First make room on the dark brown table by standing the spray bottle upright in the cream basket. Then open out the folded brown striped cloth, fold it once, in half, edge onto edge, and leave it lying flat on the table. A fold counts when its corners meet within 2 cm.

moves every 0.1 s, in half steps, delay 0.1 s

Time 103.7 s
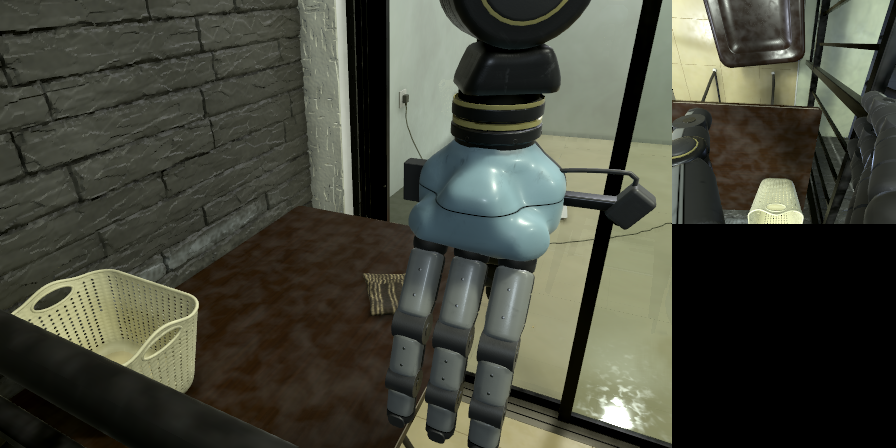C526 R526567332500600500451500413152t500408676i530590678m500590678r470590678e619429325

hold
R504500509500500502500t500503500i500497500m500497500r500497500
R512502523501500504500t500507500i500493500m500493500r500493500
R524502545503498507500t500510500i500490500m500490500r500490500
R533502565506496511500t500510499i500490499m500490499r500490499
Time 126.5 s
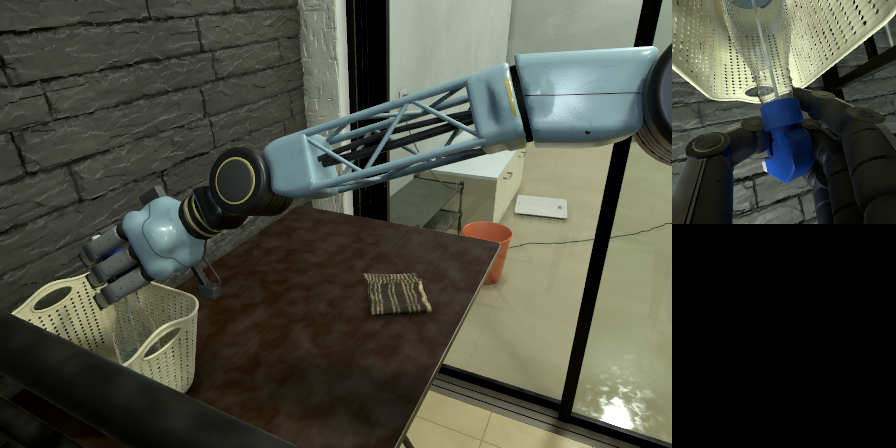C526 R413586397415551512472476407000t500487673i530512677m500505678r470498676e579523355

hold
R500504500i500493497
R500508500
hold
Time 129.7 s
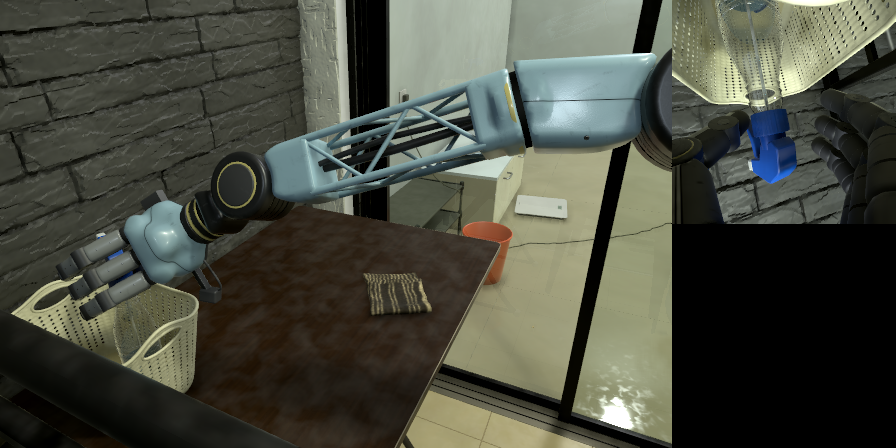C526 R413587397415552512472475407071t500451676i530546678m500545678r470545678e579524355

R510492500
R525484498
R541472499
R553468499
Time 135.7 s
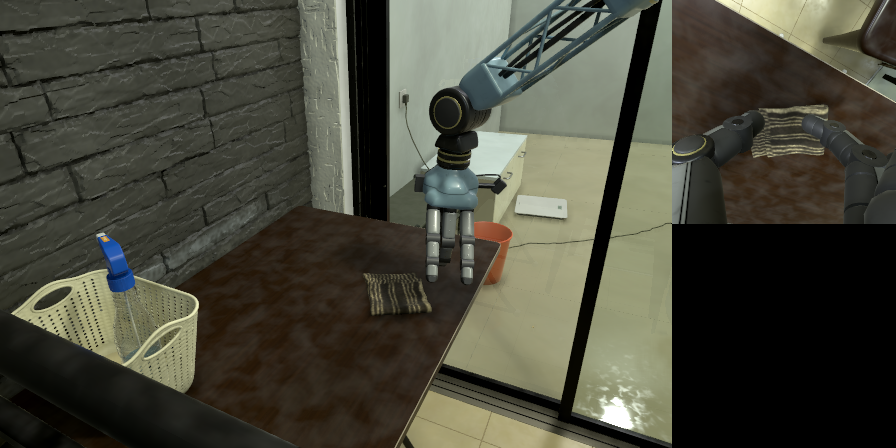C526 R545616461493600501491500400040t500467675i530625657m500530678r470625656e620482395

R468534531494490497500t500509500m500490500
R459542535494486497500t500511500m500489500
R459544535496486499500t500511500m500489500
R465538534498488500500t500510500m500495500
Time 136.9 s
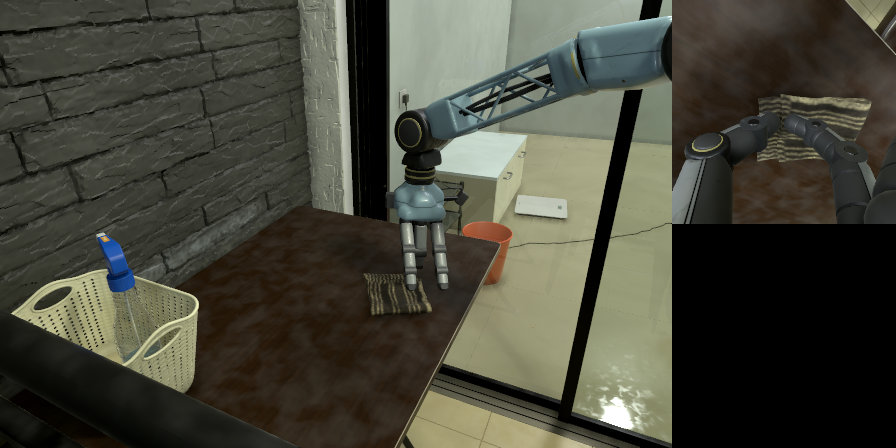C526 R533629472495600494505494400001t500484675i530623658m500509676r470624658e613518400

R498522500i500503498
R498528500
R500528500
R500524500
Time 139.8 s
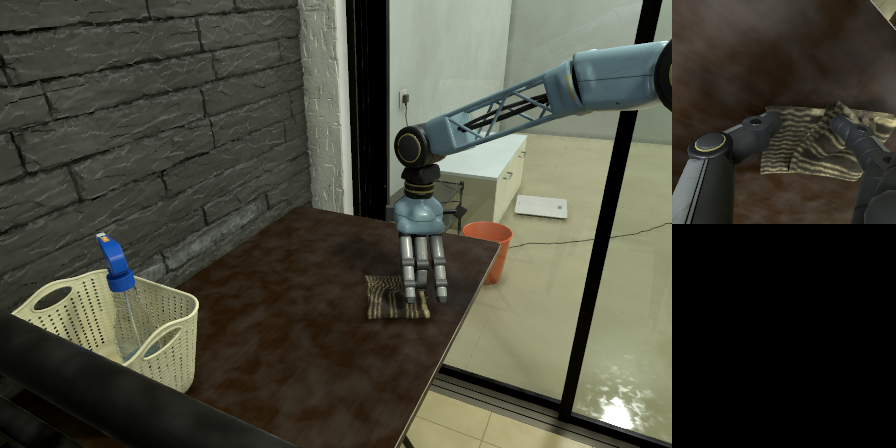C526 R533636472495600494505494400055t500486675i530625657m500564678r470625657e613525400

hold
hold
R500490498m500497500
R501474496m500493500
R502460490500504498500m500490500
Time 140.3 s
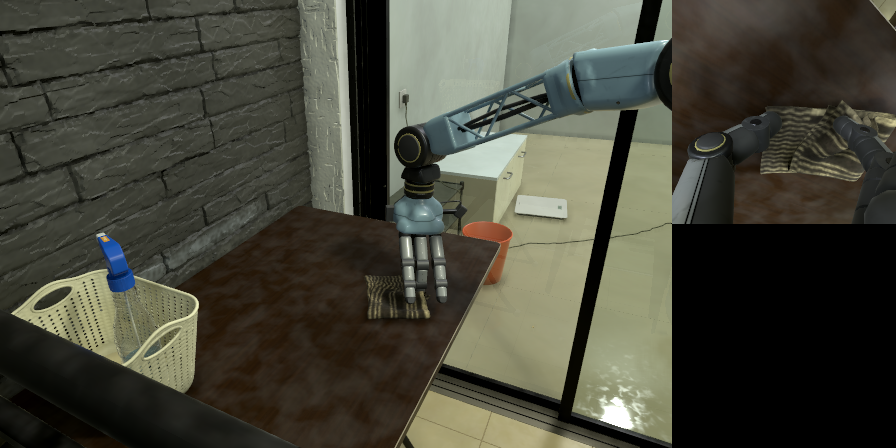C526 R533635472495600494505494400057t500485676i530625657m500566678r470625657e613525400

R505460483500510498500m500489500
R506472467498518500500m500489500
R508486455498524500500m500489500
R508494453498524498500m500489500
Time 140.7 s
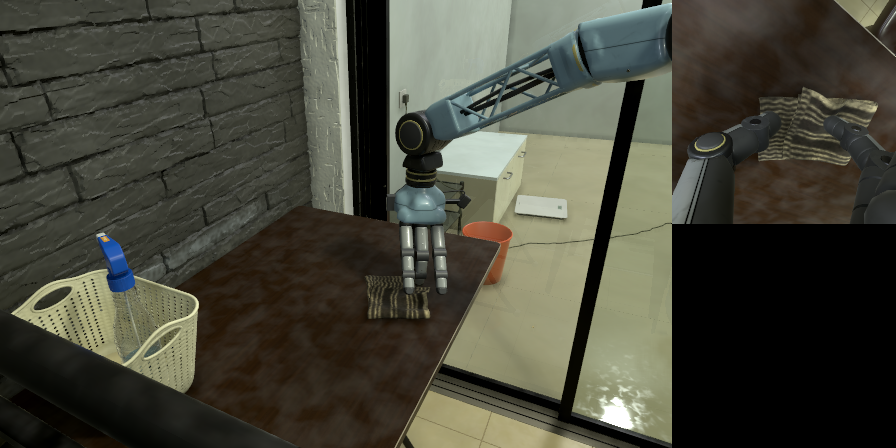C526 R533628468495600494498494400045t500485676i530625657m500553678r470625657e613512399

R505496458498520498500m500489500
R505498472498514498500m500488500
R505498481498510500500m500488500
Rm500488500
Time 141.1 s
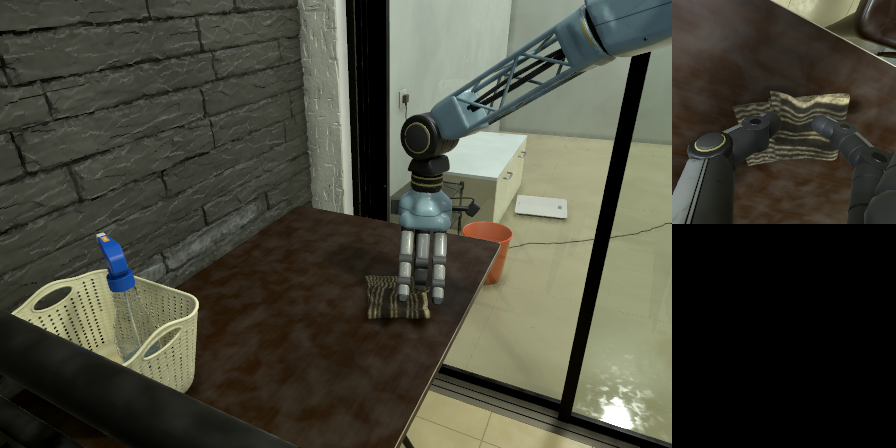C526 R535628460495600495483494402032t500485676i530625657m500540678r470625657e613501396

R501500496500502500500m500489500
R500500500m500489500
Rm500489500
Rm500488500
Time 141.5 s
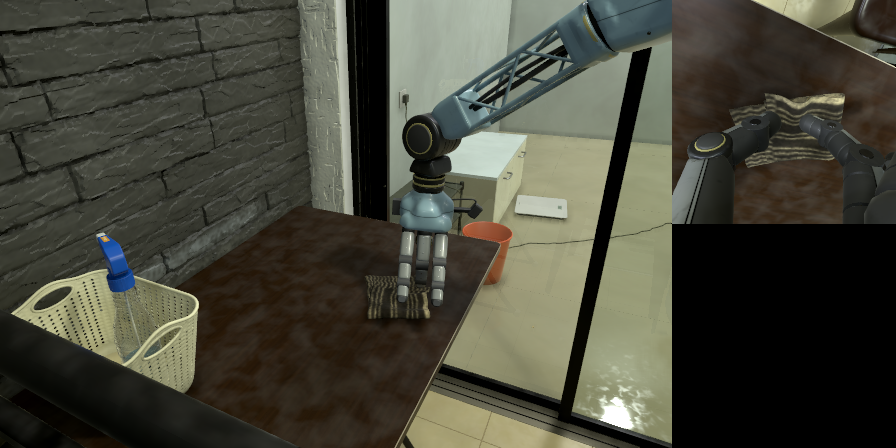C526 R535628459495600495481494402018t500485676i530625657m500526678r470625657e613500396

Rt500504498i500499501m500494498r500499501
Rt500513494i500494505m500482491r500495504
R500502502500496500500t500499500i500501500m500498500r500499500
R499508506500492500500t500499500i500501499m500500501r500501499
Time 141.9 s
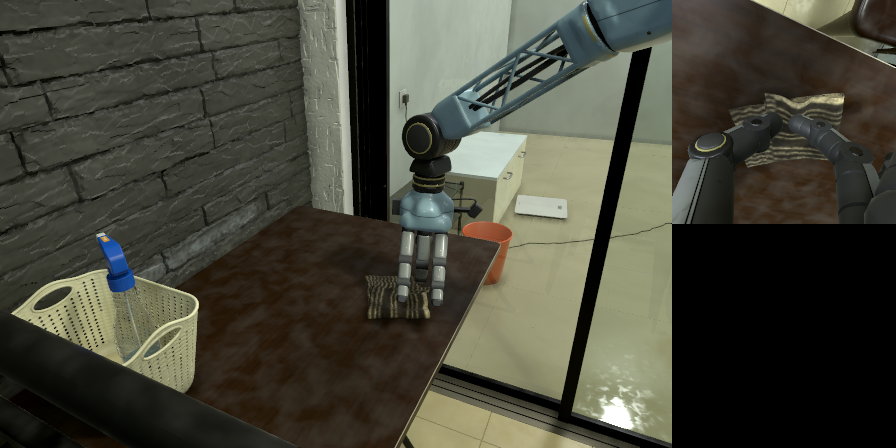C526 R535627459495600495481494402000t500489674i530623658m500512675r470623658e613500396

R498514512500486500500t500497501i500496503m500503502r500497503
R495520515500482500500t500496502i500501499m500503502r500502499
R495522515500482500500t500499501m500500501r500501499
R498526512500484500500t500505498i500498502m500490496r500499501
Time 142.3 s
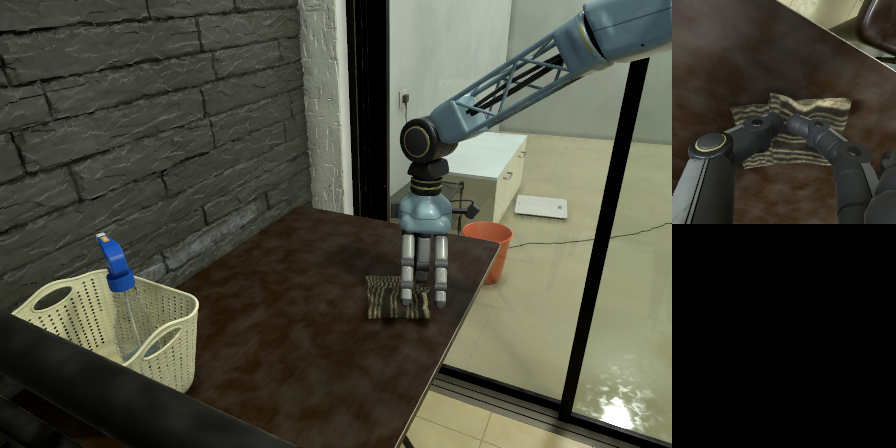C526 R534630461496600494490494401003t500487675i530621660m500514677r470622659e613505397

R499524508500490500500t500498501i500502499m500499501r500501499
R499524504t500497501
R498516502500498500500m500504502
R500508500r500503497
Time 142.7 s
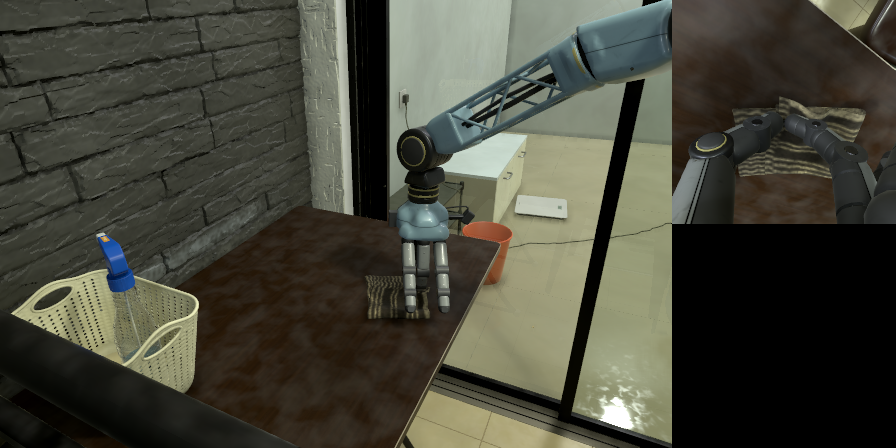C526 R534635463496600493498493400002t500486675i530624658m500512678r470623659e612512398

hold
hold
Rt500498501m500508500
hold
Rm500510501
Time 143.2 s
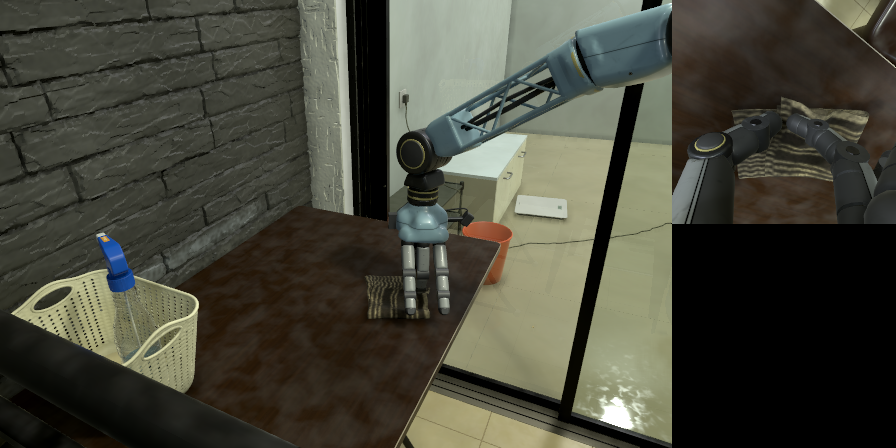C526 R534636463496600493498493400005t500486675i530625657m500514678r470622659e612513398

Rm500511502
Rm500511502
Rm500511501
Rm500511501
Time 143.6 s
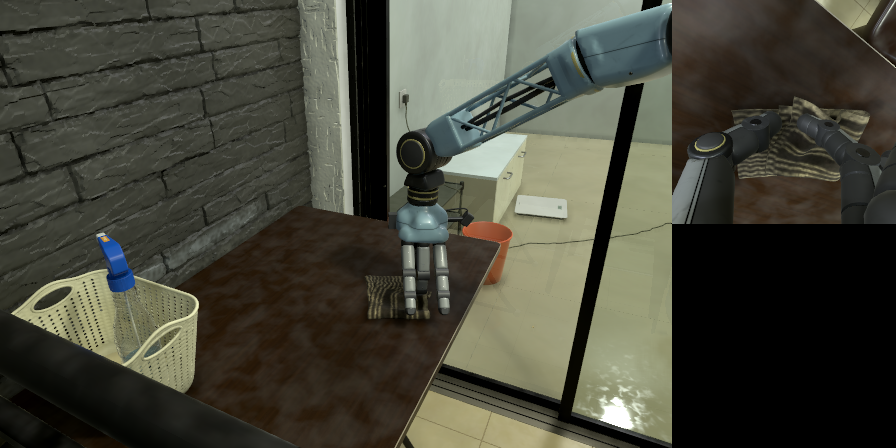C526 R534636463496600493498493400017t500486675i530625657m500526679r470622659e612513398

Rm500511500
Rm500511500
Rm500511500
Rm500511500
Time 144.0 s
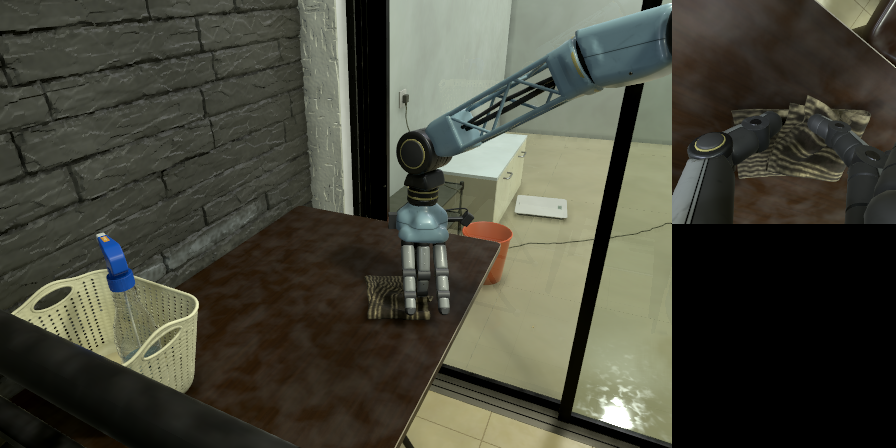C526 R534636463496600493498493400030t500485675i530625657m500539679r470622659e612513398

Rm500510499
Rm500510499
hold
hold
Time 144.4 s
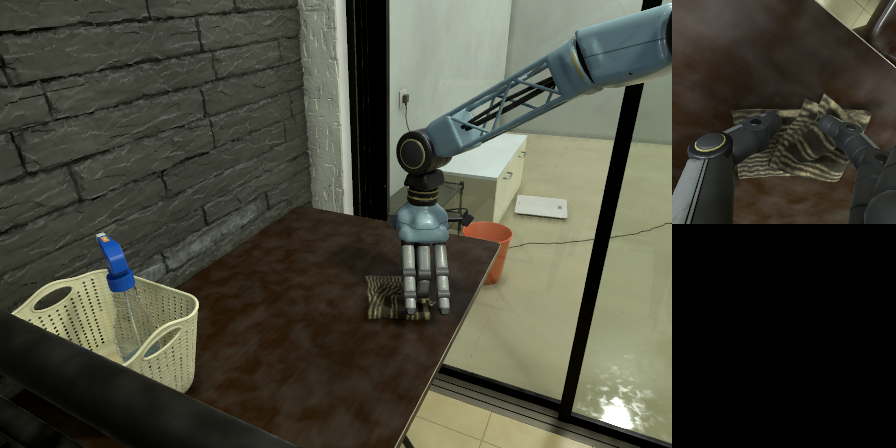C526 R534636463496600493498493400042t500485675i530625657m500551679r470622659e612513398

hold
R500490500m500499500r500503498
R500474498m500495500
R500460498500502500500t500499500m500492500
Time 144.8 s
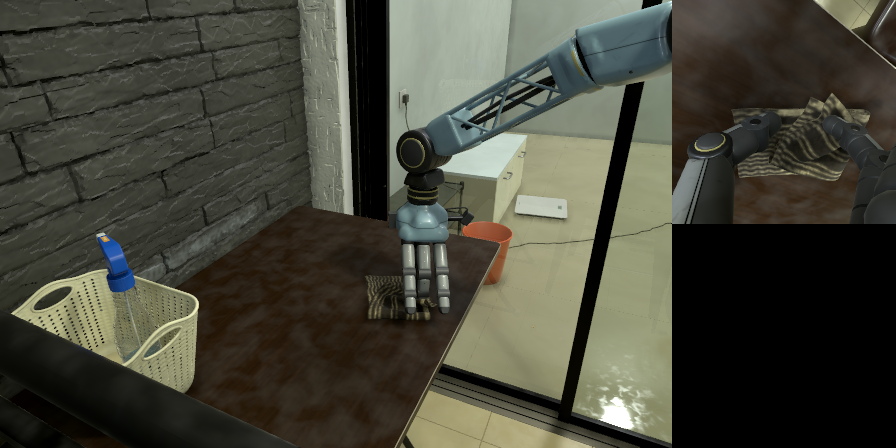C526 R534635463496600493498493400046t500485676i530625657m500554678r470623658e612512398

R503458494500506500500m500489500
R504468491500516500500m500489500
R505484483500524500500m500489500
R505492481500526500500m500489500
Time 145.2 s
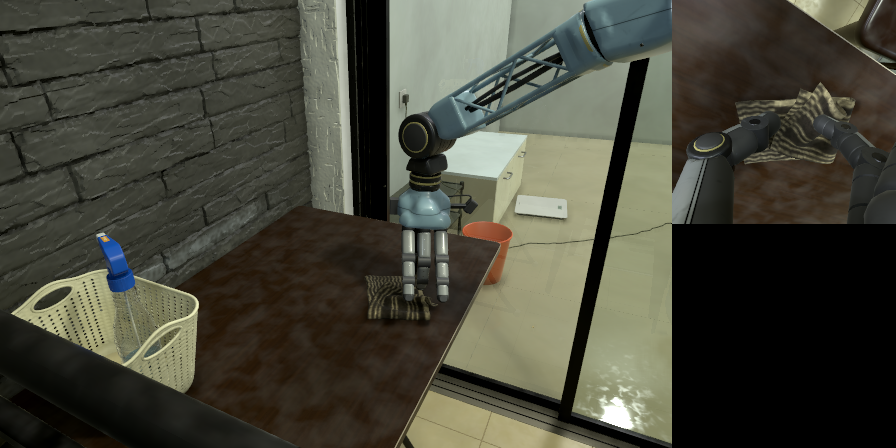C526 R535627461496600494491494401034t500484676i530625657m500542678r470625657e613504397

R505496481500526500500m500488499
R507496483500524500500m500488499
R505498485500520500500m500488500
R502496490500514500500m500488500
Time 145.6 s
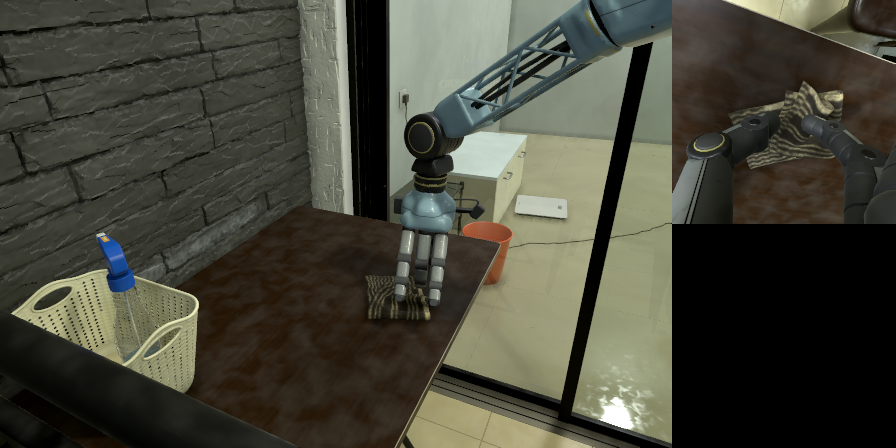C526 R536627458495600495473494404020t500484676i530625657m500528678r470625657e613498395

R501498492498508500500m500489500
Rt500504499i500499501m500494498r500499501
R500500498500502500500t500513494i500496503m500482492r500494505
Rt500499500i500500499m500498500r500501500
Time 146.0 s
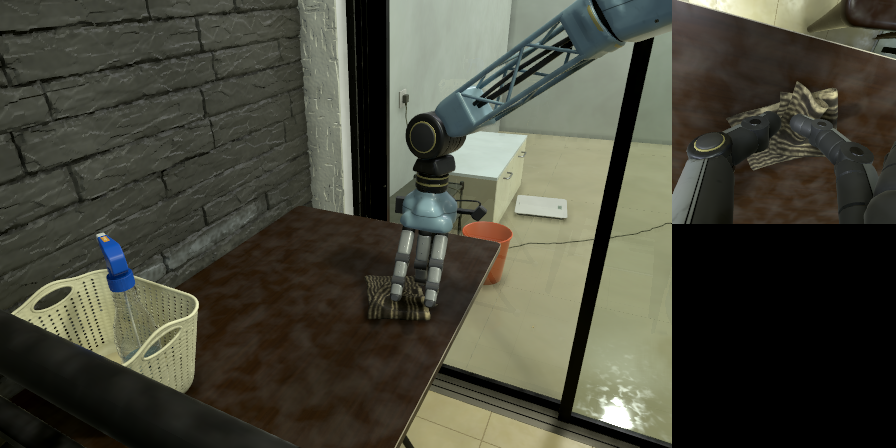C526 R536626456494600495468493406006t500486675i530624657m500516677r470624657e613495395

Rt500501500i500501499m500499501r500501499
R502500500500498500500t500495502m500506503r500503498
R502500498500494500500m500501502
R503502496502488500500t500501500i500499501m500497499r500499501e495496495
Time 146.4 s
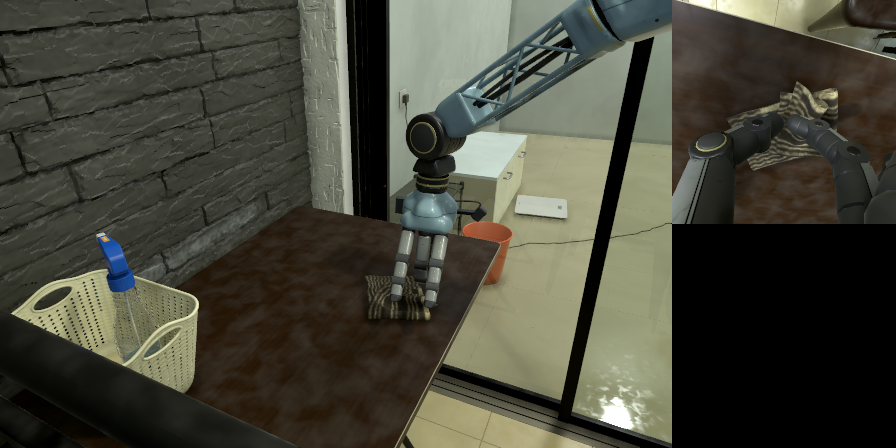C526 R536626456494600495468494405004t500487675i530625657m500514677r470625657e613495394

R501504496504482501500t500498501i500500499m500500501r500499500
R501504494504478499500t500500501i500500499m500499500
R503504494504476499500t500498501i500501499m500501501r500501499
R505504493504476501500r500502499
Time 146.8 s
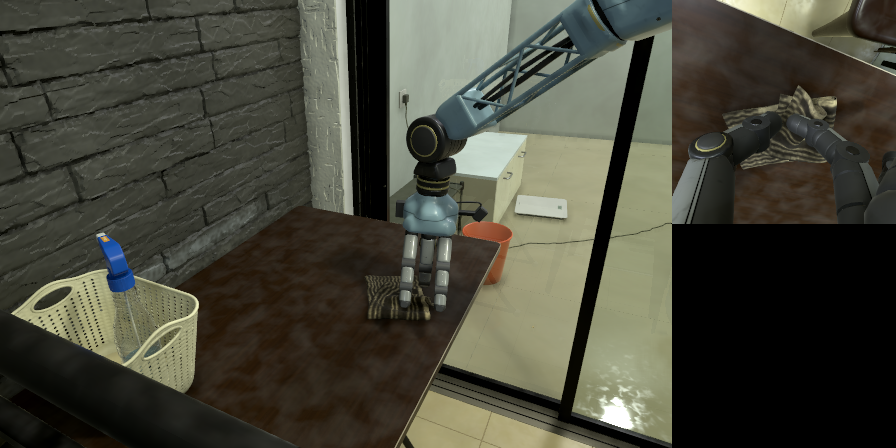C526 R536627455495600497481496402004t500486676i530624657m500513678r470623658e612494394

R505504493506476501500
R503504492506476499500
R503506492504476499500
R503506492504476501500
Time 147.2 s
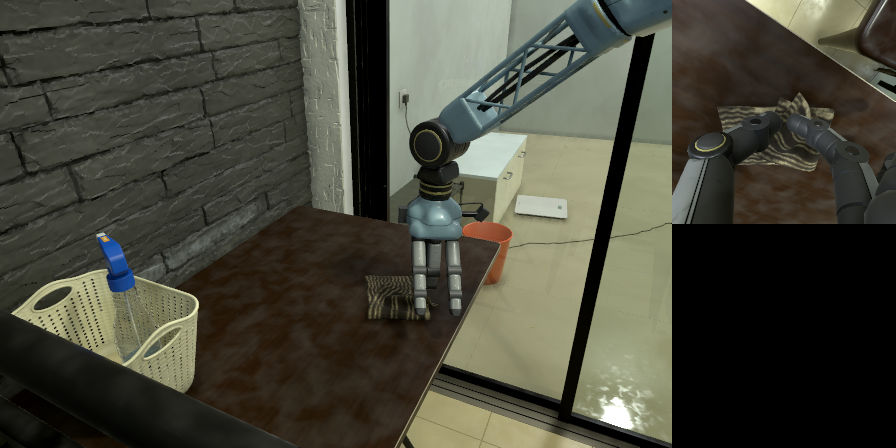C526 R537628454496600500499500400005t500485676i530625656m500513678r470625656e613492393

R505504495504476501500
R503504492504476499500
R501504492506476499500
R503506492504476501500
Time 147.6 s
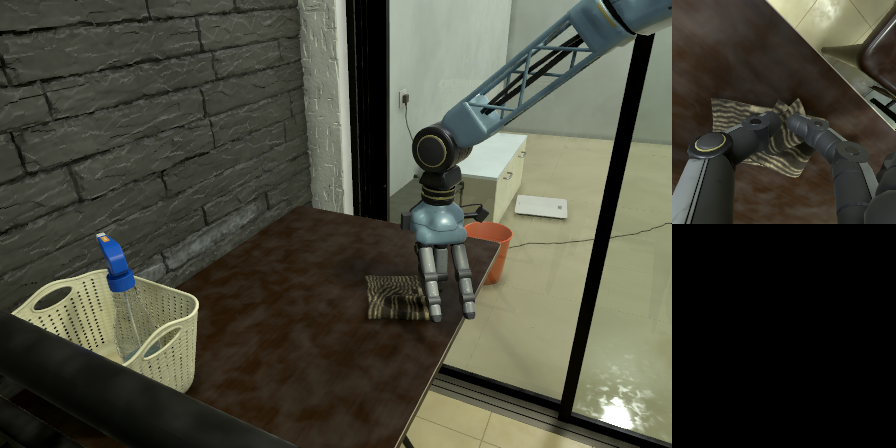C526 R538629453496600502517503401005t500485676i530625656m500513678r470625657e614491394

R505508493504478501500
R503512494504480501500
R501520496502488498500
R502528498
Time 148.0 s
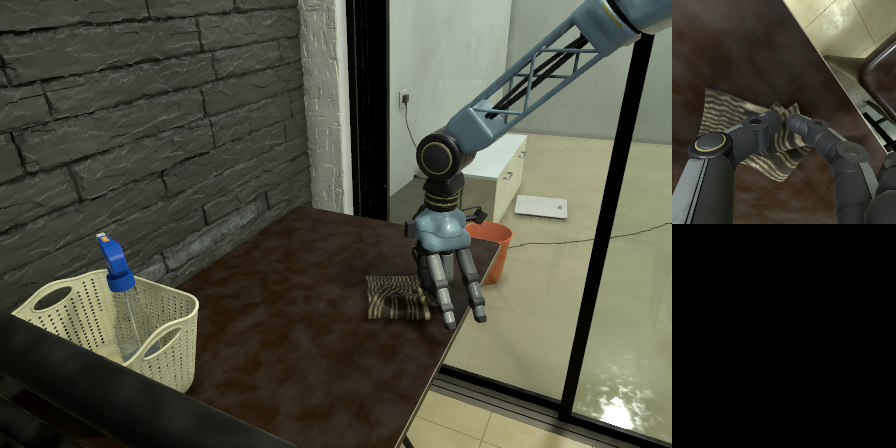C526 R539631451495600504532506405005t500485676i530625657m500513678r470625657e614490394

R500530500500500500500
R500524500
R500514500
hold
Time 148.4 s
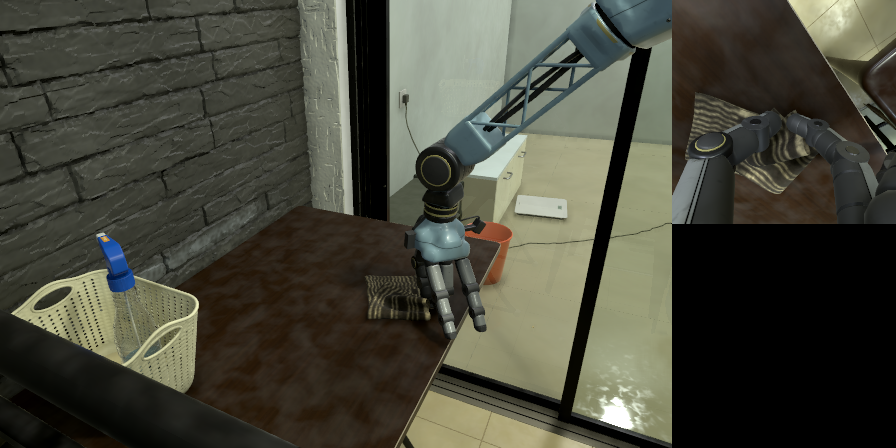C526 R539636451495600505532506405004t500485676i530625657m500513678r470625657e613493394

hold
hold
R502506498
R502504498
Rm500501501
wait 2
R500504500t500487500
Rt500485501
Rt500484501
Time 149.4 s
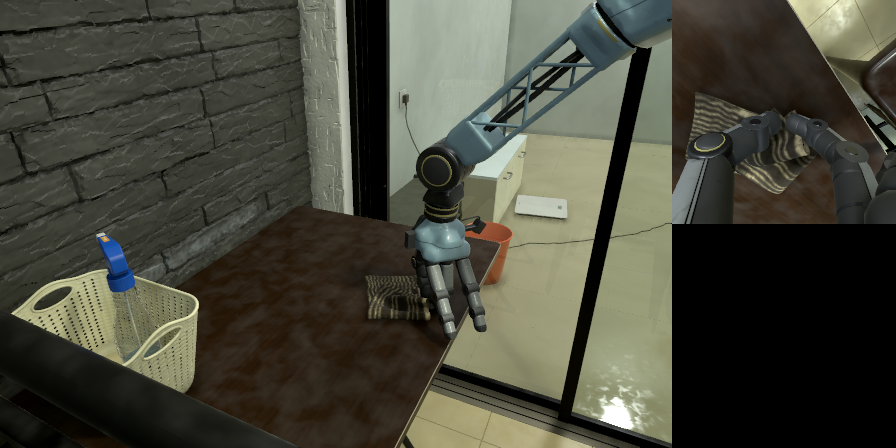C526 R539636451495600505532506405006t500483676i530625657m500512678r470625657e613493394

Rt500483501
Rt500483500
Rt500483500
Rt500483499
